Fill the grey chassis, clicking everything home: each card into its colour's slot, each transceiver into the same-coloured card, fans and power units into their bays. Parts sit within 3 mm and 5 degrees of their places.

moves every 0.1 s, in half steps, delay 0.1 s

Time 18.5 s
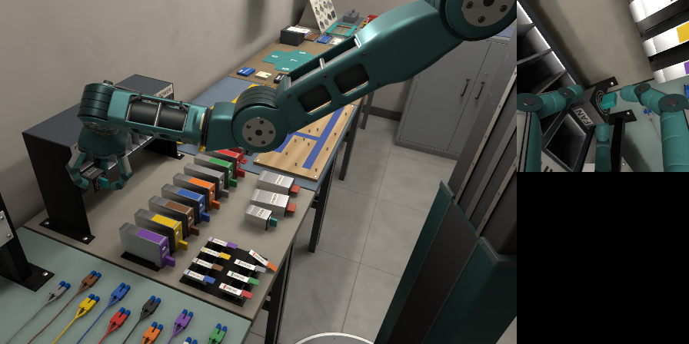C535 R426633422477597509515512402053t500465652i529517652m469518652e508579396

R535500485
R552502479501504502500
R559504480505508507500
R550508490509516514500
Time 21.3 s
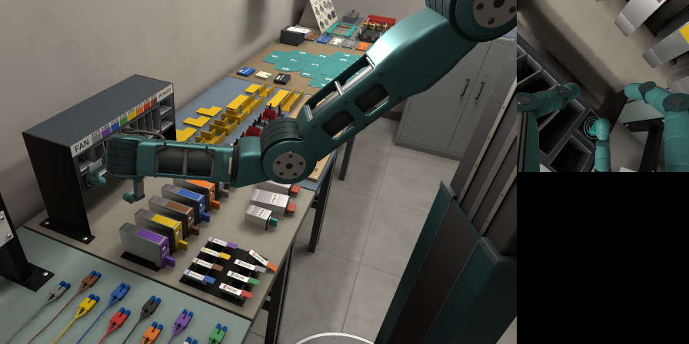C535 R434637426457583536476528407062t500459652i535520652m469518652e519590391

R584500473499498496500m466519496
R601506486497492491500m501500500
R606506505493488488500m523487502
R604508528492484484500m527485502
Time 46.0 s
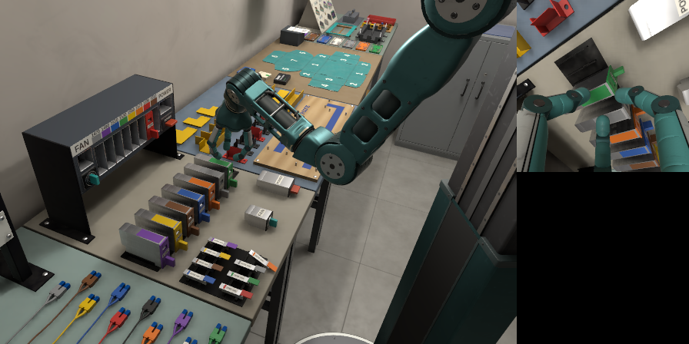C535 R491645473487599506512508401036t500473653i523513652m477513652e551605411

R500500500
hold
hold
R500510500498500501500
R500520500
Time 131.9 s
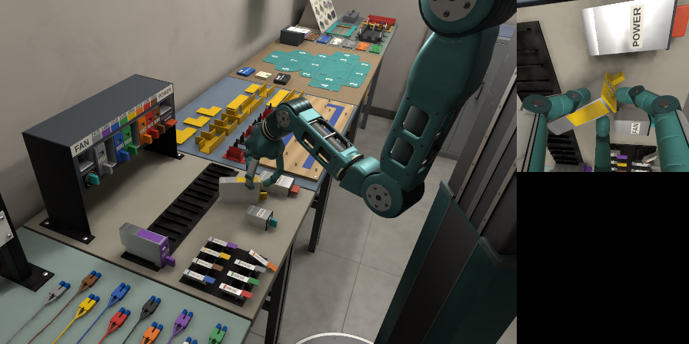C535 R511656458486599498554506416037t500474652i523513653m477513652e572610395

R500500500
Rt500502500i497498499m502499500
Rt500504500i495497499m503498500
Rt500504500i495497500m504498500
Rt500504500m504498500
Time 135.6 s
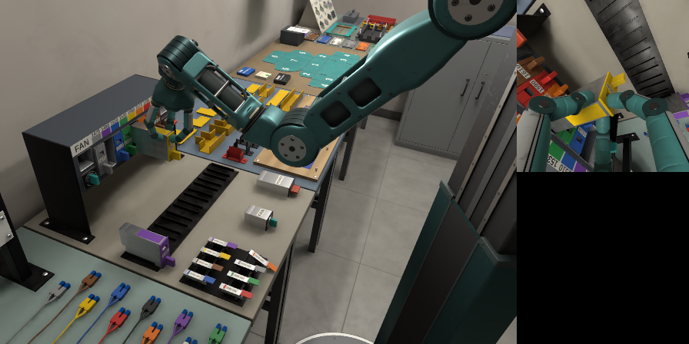C535 R456622453480598509507510401020t500479652i512507650m483510651e526593410

R456498519501500502500t500526485i477486484m530481477
R454498519
R458500518
R474498512
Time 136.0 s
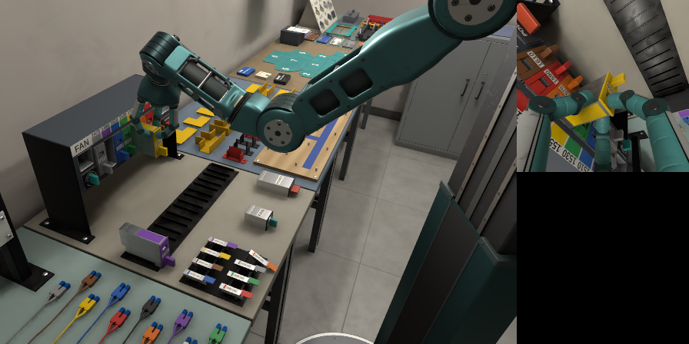C535 R447622457480598509507510401020t500479652i512507650m483510651e519587412

R491498503
hold
hold
R502500499500500500500t500520489i482489489m524485484
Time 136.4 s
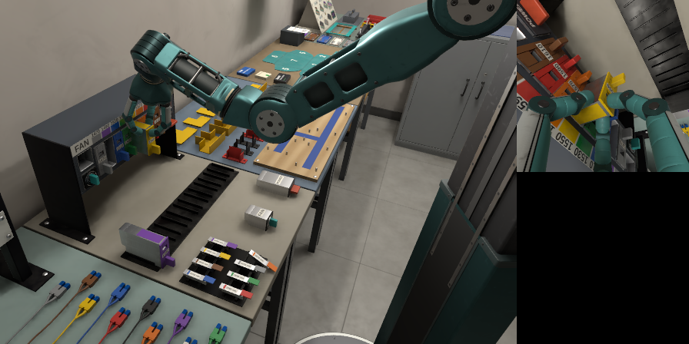C535 R444622458480598509507510401020t500479652i512507650m483510651e517584413

Rt500507497i494496497m509495496
Rt500499500i501500500m499500500
Rt500499500
Rt500499500i501501500m499501500
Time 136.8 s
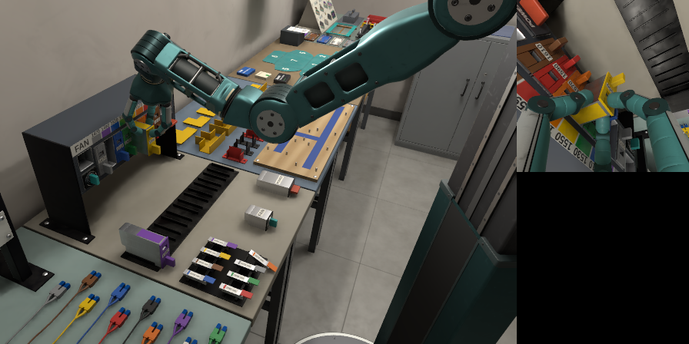C535 R444622458480598509507510401023t500477652i513508651m482510652e517584413

R500500500t500499500i502501500m499501500
Rt500495500i507504500m495503500
Rt500492500i510506501m493504500
Rt500494500i509505501
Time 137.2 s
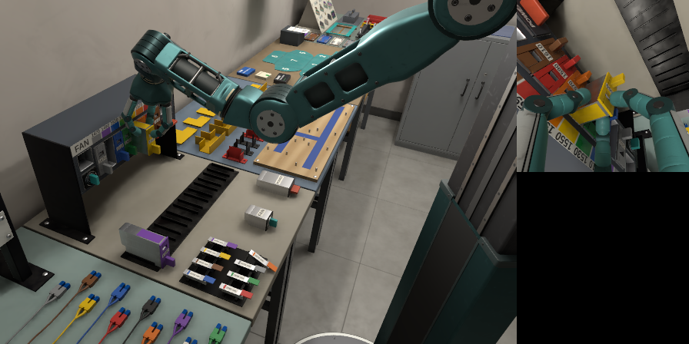C535 R444622458480598509507510401032t500473652i518510651m478513652e517584414

Rt500498500i506504501
R504500499i503502501
R524500489
R546502481
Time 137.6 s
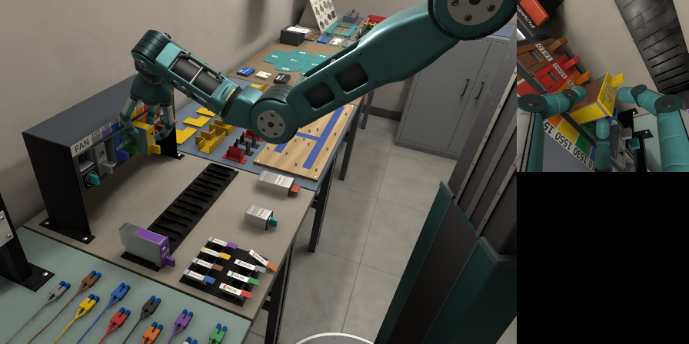C535 R445622458479597509507510401044t500469652i525515652m474515652e517584413

R564506476501504502500
R569514479503508503500
R555534492505516509500
R534550506509524514500
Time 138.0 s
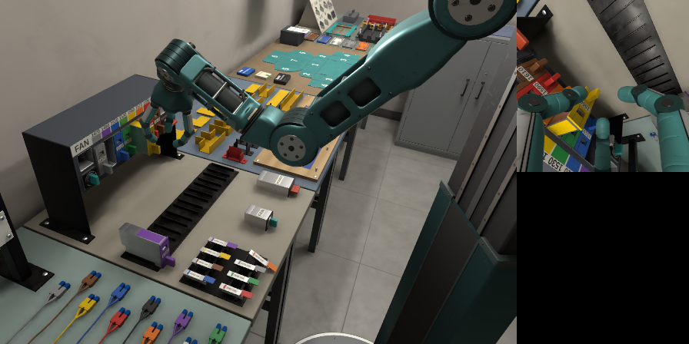C535 R457624454478597511502512401044t500469652i526515652m474515652e527594409

R520554514509526514500
R513548512509522512500
R499532513507514508500
R481516513504508505500
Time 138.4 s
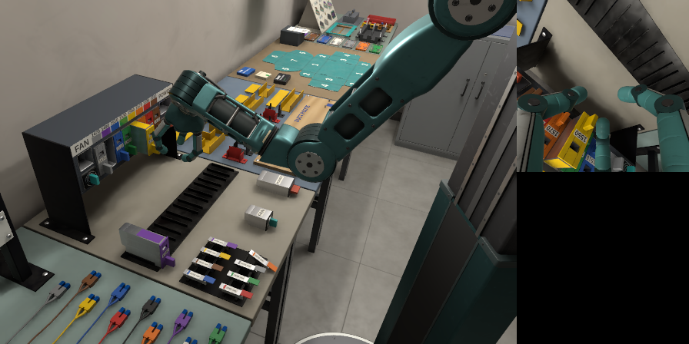C535 R461634456471593522484518403044t500469652i526515652m474515652e535599406

R466504517
R456502519
R450500521
R454500519m499500501
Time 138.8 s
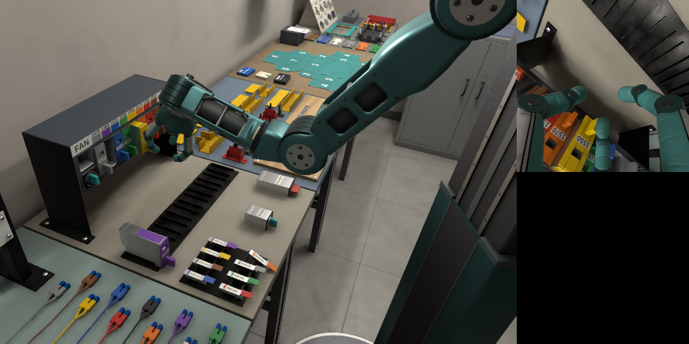C535 R454635460471593523482518403044t500469652i526515652m474515652e531597408

R463500516
R472498510
R472498510m496502502
R467498514
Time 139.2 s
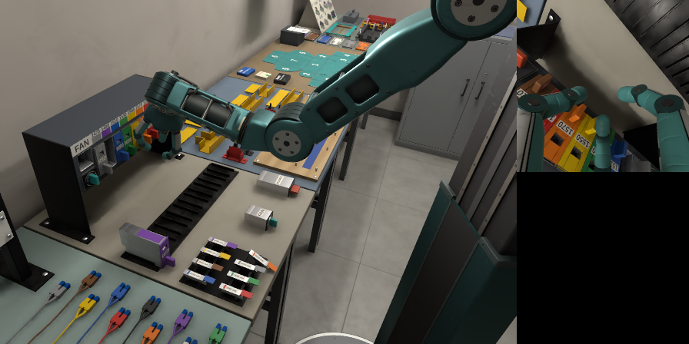C535 R448636461471593523483518403039t500469652i526515652m480512651e524591410

R463500520m490506503
R460500523m485509505
R465500526m480511506
R470498528m475514508
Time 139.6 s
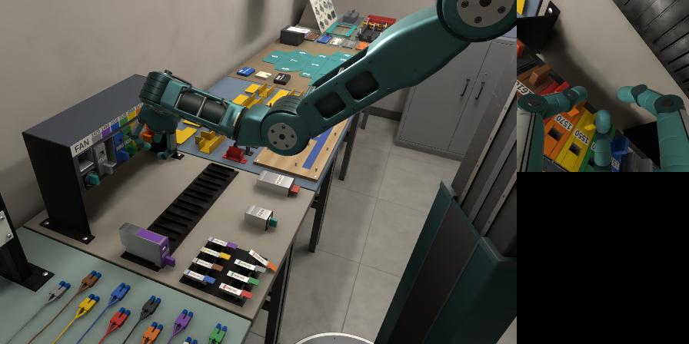C535 R445636461471593522484518403032t500469652i526515652m489506647e520588411

R473498529501506502500m471516509
Rm468518509
Rm465520509
R474500527t500502500i498499500m478513508
R492500518i497498499m490506505
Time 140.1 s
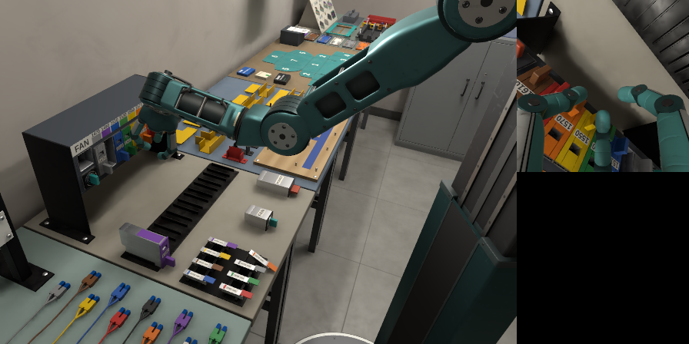C535 R446635461471593523484519403034t500469652i526515652m487507648e520588411

R515500507t500510497i487493495m501499500
R548502491t500517493i479488489m512493493
R576502470499502498500t500516494i481489491m515491492
R579504437496498495500t500493504i510505505m489506505
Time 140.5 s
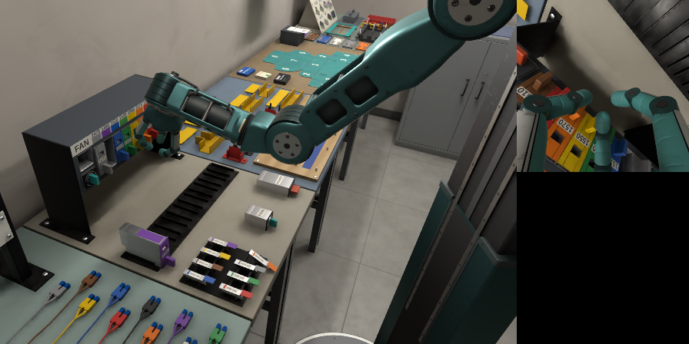C535 R449636461470592524482519403017t500480649i514508647m488507648e526594409

R559504412495492493500t500487506
R528510398495488491500
R505518398493486488500
R493520400493486486500
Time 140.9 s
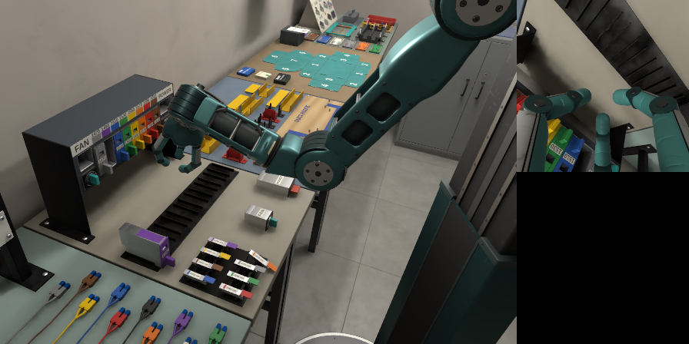C535 R462637444472594520488517402033t500474652i521512652m479512652e538601401

R494520402493486488500
R499516400493486488500
R500514397491486488500
R498514398492486490500
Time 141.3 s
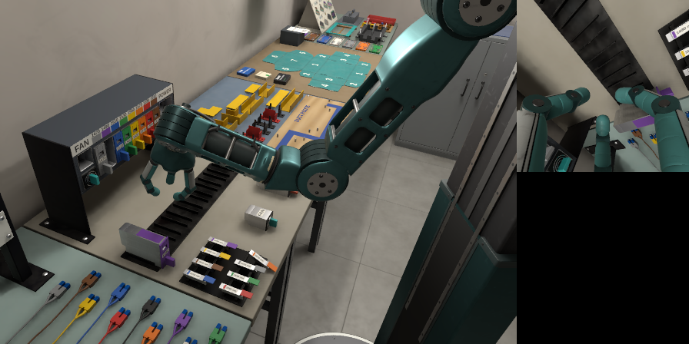C535 R461641423480597513500513401037t500473653i523513652m477513653e537602394

R495516406492486490500
R496514425495488491500
R496510444495492493500
R501504468
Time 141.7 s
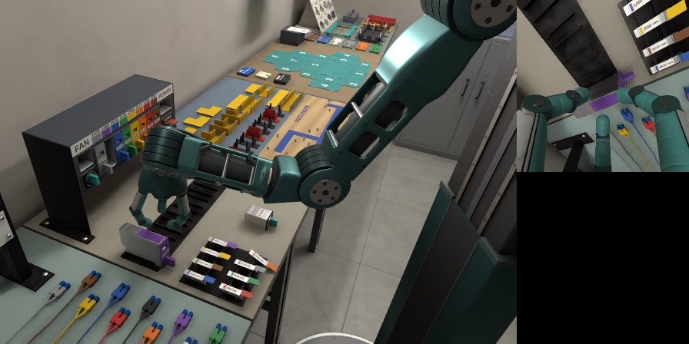C535 R460644403486599507510508401037t500473653i523513652m477513653e535601388

hold
hold
hold
hold
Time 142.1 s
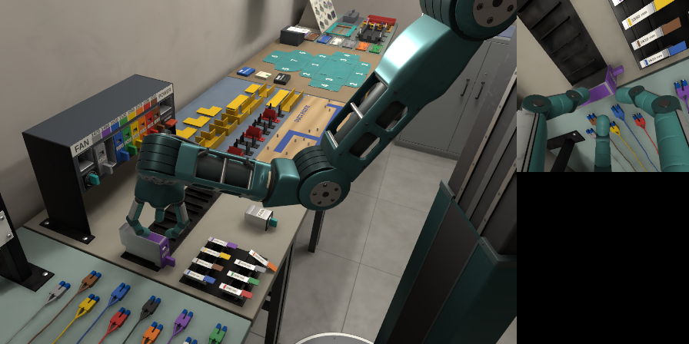C535 R461644399487599506512507401037t500473653i523513652m477513653e534600387

hold
R500510500
R500522500
R500534500500498500500
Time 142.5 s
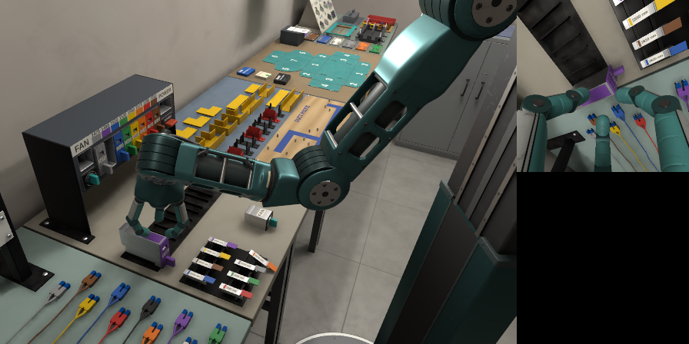C535 R460645399487599505512507401037t500473653i523513652m477513653e535600387

R500538500
R500538500
R500532500
R500520500
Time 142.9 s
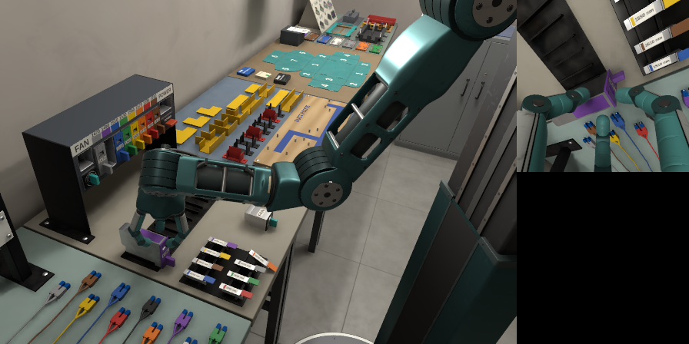C535 R460653399487599505512507401037t500473653i523513652m477513653e535601387

hold
hold
hold
Rt500505500i496498500m505497500
hold
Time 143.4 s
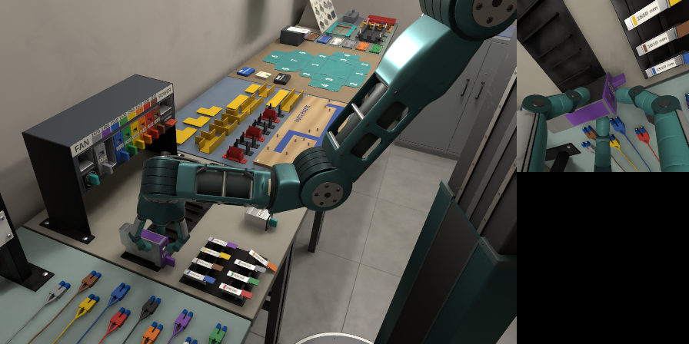C535 R460655399487599505512507401037t500473653i523513652m477513653e535601387

Rt500505500i496498500m505497500
Rt500501500i496498500m505497500
Ri496498500m501500499
Ri496497500
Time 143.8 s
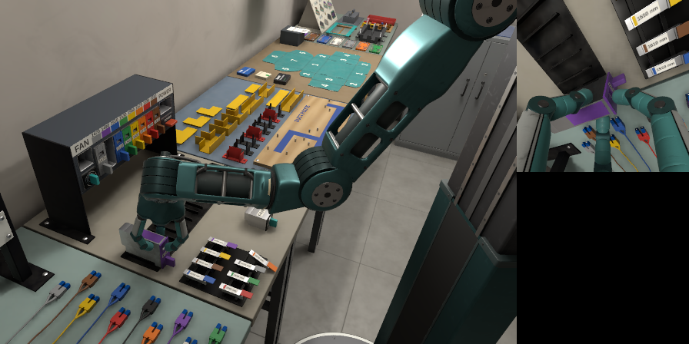C535 R460655399487599505512507401028t500477653i519511652m481511654e535601387

Ri498499500
Rt500511495i489493494m515491493
Rt500519491i480488487m525486486
Rt500520491i478487486m526485485
R500486500i479488487m524486486
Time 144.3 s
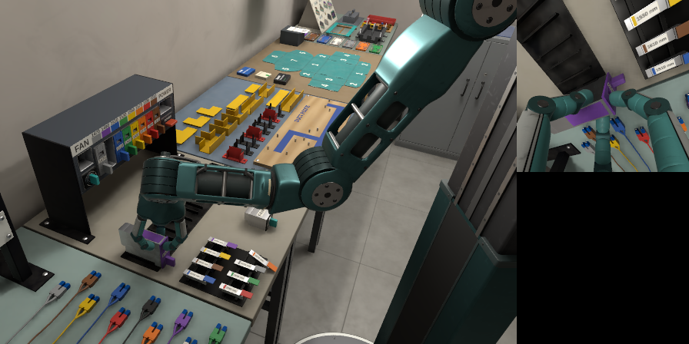C535 R460655399487599505512507401023t500478652i515509652m483510652e535601387

R501464502t500520491i479488487m524486485
R500440511t500520490m525485484
R500424528501500502500
R499420549501500504500t500522489i476487484m528483482
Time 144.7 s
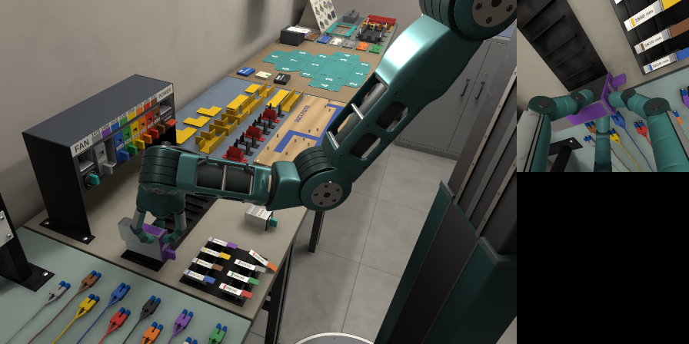C535 R460649400487599505512507401022t500478652i514508651m483510652e535601387

R499428566501500504500t500525487i474485481m530482479
R499434577502500506500t500526485i472484479m532481476
R498438580504500505500m532481476
R491442578504498505500m532481476
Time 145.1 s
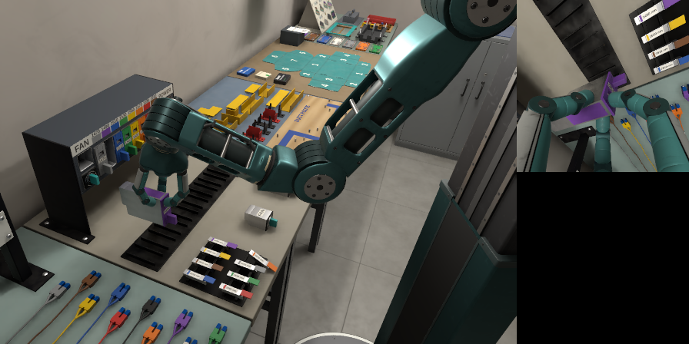C535 R460633413484599506512508401021t500479652i514508651m483510652e534600392

R480448572m532480476
R468462559501500504500
R460478541
R465492521
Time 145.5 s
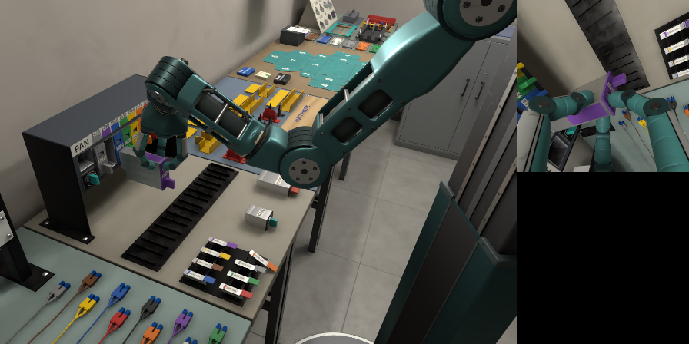C535 R456623428481598507513510401021t500479652i514508651m483510652e528596398

R482498509i473485480m532480476
Ri473485480m532480476
Ri473485480m532480476
Rm532480476
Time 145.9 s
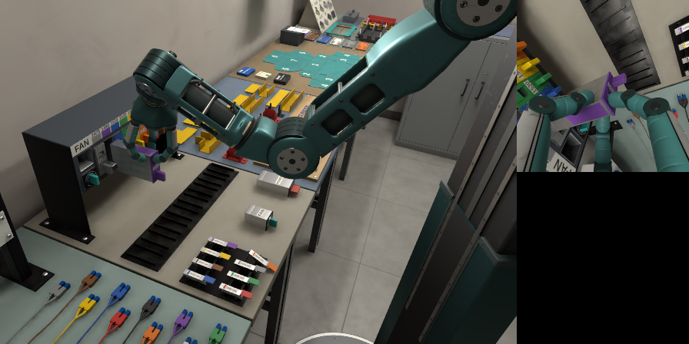C535 R452622431481598507513510401021t500479652i514508651m483510652e525594400

Rm532480476
R498498501m532480476
R484498504m532480476
R471498509498502501500m532480476
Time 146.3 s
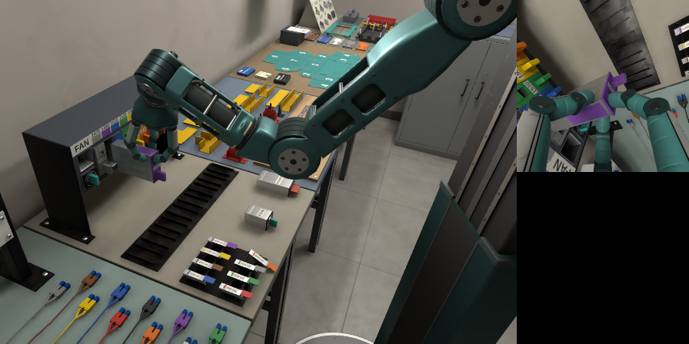C535 R452622431481598508513510401021t500479652i514508651m483510652e525594400

R466500513m532479476
R467498514i473485481m532479476
R461498516m531479476
R456498519m531479476
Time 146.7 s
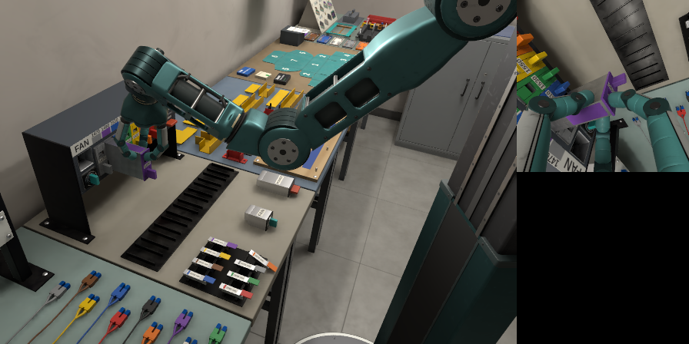C535 R446622433481598507512509401021t500479652i514508651m483510652e520590401

R454498519i473485481m531479476
R457498516i473485481m531479476
R474498510i473485481m531479476
Ri473485481m531479476
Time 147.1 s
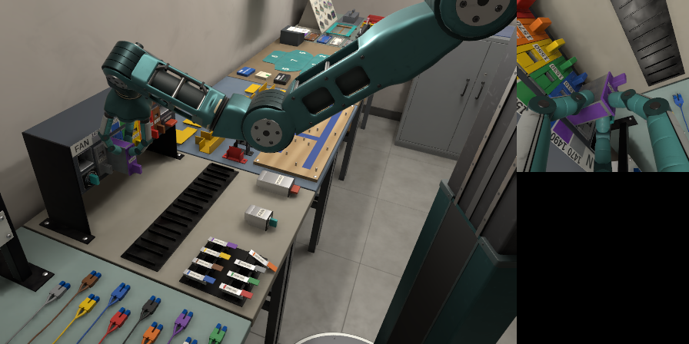C535 R436622437481598507512509401021t500479652i514508651m483510652e512582404

Ri473485481m531479476
R502498499i473485481m531479476
R502500499500500500500t499520490i479489487m525483484
R500500500t500507497i492496496m509494496
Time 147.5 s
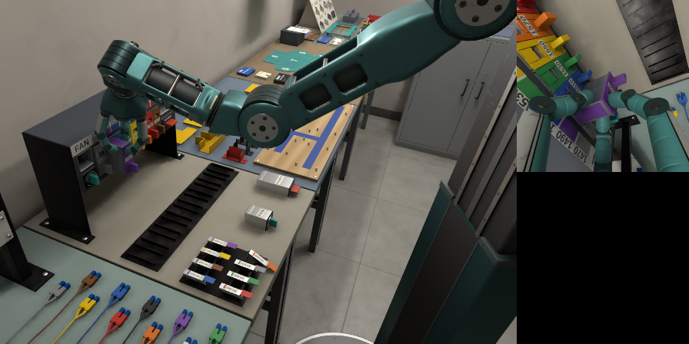C535 R435622438481598507512509401021t500479652i514508651m483510652e511581404

Rt500499500i501500500m499500500
Rt500499500
Rt500499500i501501500m499501500
Rt500499499i502501499m499501499
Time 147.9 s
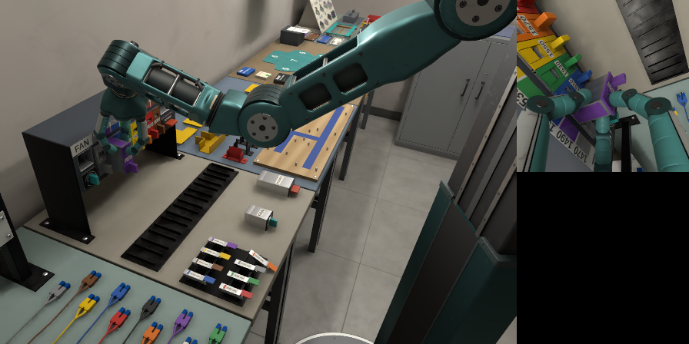C535 R435622438481598507512509401026t500476652i516509651m481511653e511581404

Rt500495499i507504500m494503499
Rt500491500i509505501m492505500
Rt500494500m494504500
Rt500499500i505503501
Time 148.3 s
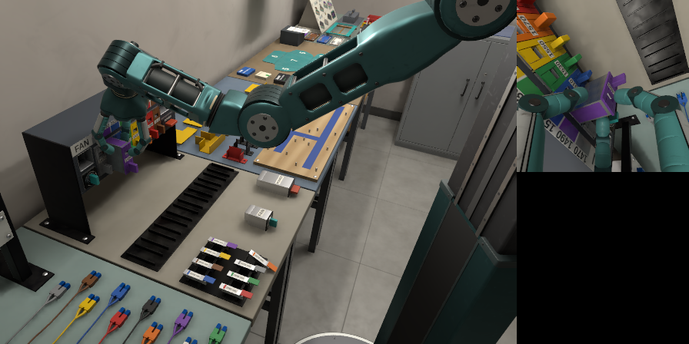C535 R435622438481598507512509401041t500469652i523513652m475514652e511581404

R504500499
R524500489
R548502480
R566508476501504502500
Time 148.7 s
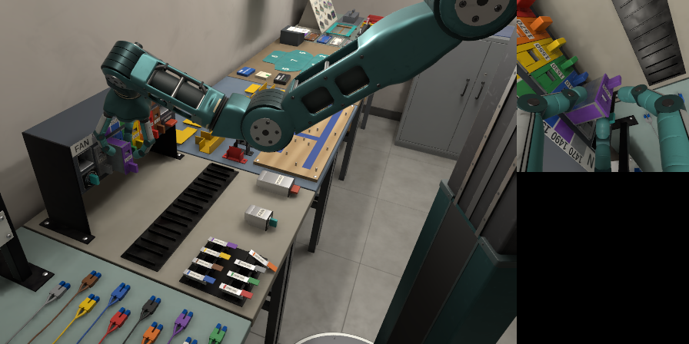C535 R438622436481598507512509401044t500470652i526515652m473515652e513583404

R569516479504510505500
R554530491506518511500
R532544505509526514500
R519550512510528515500
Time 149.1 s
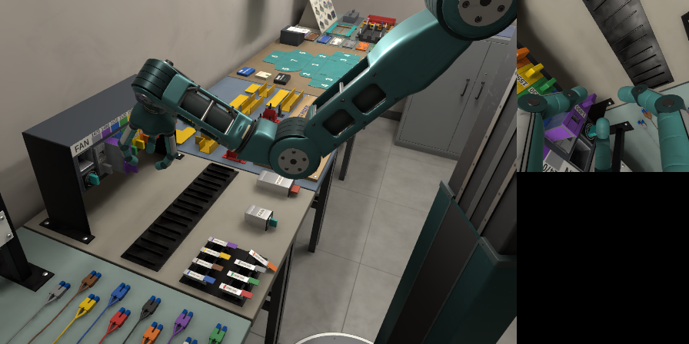C535 R450626433476596512502513401044t500470652i526515652m473515652e525594400

R514548514509526514500
R503534514508520510500
R490520512505512507500
R473508514501506502500
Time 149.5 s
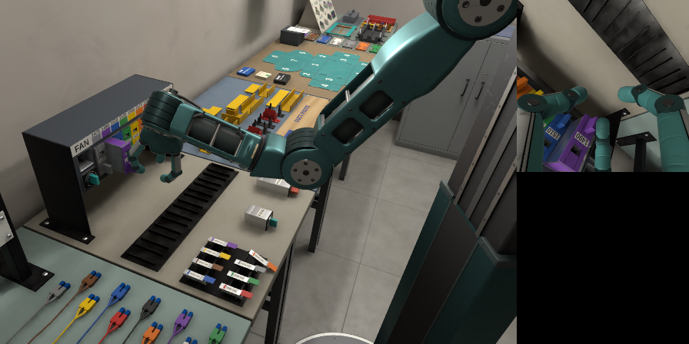C535 R452635436471593523484518403044t500470652i526515652m473515652e530598398

R458502518500502500500
R449500523t500500501
R449500523m498501501
R459500517
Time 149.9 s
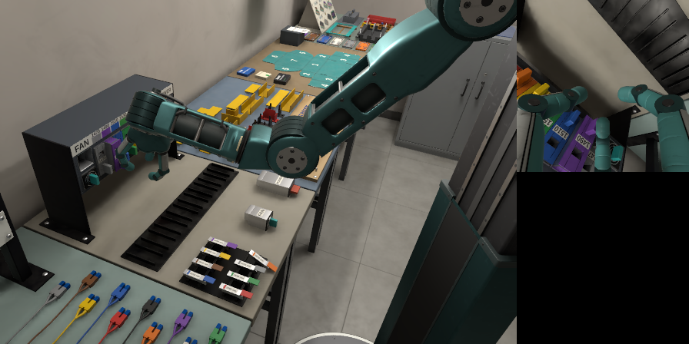C535 R444636440471593523482519403044t500470652i526515652m474515652e523593400

R468498512
R474498510m497502502
R467500514m493504503
R460500519m490506504
